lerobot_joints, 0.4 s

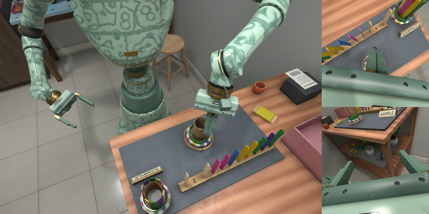R joints -22 41 -7 98 -70 50 -115, 324 -241 847, 50 80 -33, 83 -55 -6, 110. L joints 87 51 -98 100 -128 62 12, 551 227 996, 41 -19 -89, -46 -89 -2, 0. Torso joints 402. Base. Camera 803 70 1495, -59 4 -81, 12 99 -4
{"right_j1.pos": -21.7, "right_j2.pos": 41.0, "right_j3.pos": -7.4, "right_j4.pos": 98.1, "right_j5.pos": -70.3, "right_j6.pos": 49.8, "right_j7.pos": -114.5, "right_grip.pos": 100, "left_j1.pos": 86.7, "left_j2.pos": 50.7, "left_j3.pos": -98.0, "left_j4.pos": 100.1, "left_j5.pos": -128.4, "left_j6.pos": 62.5, "left_j7.pos": 12.2, "left_grip.pos": 0, "t1.pos": 401.8, "forward.pos": 0.0, "left.pos": 0.0, "turn_left.pos": 0.0}

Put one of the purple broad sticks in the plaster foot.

{"right_j1.pos": -21.7, "right_j2.pos": 41.0, "right_j3.pos": -7.4, "right_j4.pos": 98.1, "right_j5.pos": -70.3, "right_j6.pos": 49.8, "right_j7.pos": -114.5, "right_grip.pos": 100, "left_j1.pos": 87.2, "left_j2.pos": 59.5, "left_j3.pos": -98.6, "left_j4.pos": 100.8, "left_j5.pos": -111.7, "left_j6.pos": 59.7, "left_j7.pos": -18.8, "left_grip.pos": 0, "t1.pos": 401.8, "forward.pos": 0.0, "left.pos": 0.0, "turn_left.pos": 0.0}
